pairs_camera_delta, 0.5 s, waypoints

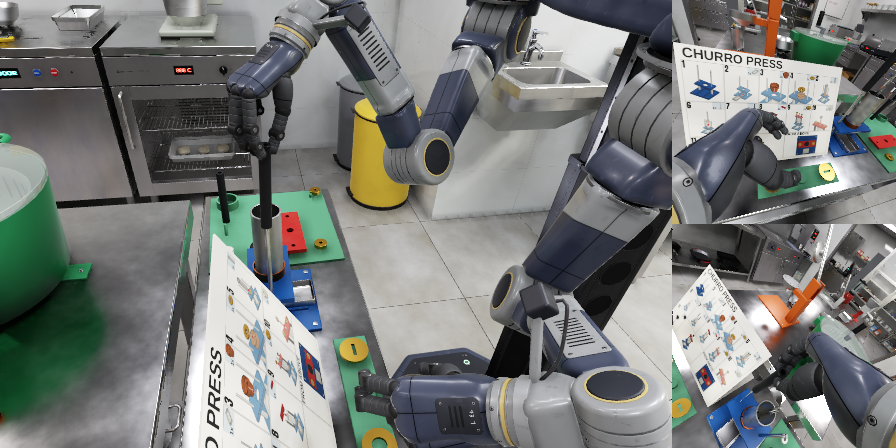R -100 -110 611, -4 89 46, -74 29 -61, 8, tips 15 35 125, 24 59 126, 7 59 125, -10 43 56, -22 42 51. L 74 183 522, -23 11 97, 96 -13 24, 59, tips 15 -9 124, 23 -84 125, 6 -84 125, -10 -41 66, -21 -39 60. Base. Camera 643, 4 -81 -59

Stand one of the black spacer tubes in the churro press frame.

R: position x=-8 y=+81 z=+52 rotation rx=+1.1 ry=+0.6 rz=-0.7 grip=-8 thumb thumb_x=+2 thumb_y=+18 thumb_z=-6 index index_x=-2 index_y=-10 index_z=-3 middle middle_x=-1 middle_y=-8 middle_z=-4 ring ring_x=+0 ring_y=+0 ring_z=+0 little little_x=+1 little_y=+0 little_z=+1 | L: position x=+0 y=+0 z=+0 grip=-1 thumb thumb_x=+0 thumb_y=+1 thumb_z=+0 index index_x=+0 index_y=+0 index_z=+0 middle middle_x=+0 middle_y=-1 middle_z=+0 ring ring_x=+0 ring_y=+0 ring_z=+0 little little_x=+0 little_y=+0 little_z=+0 | base forward=+0 left=+0 turn_left=+0.0
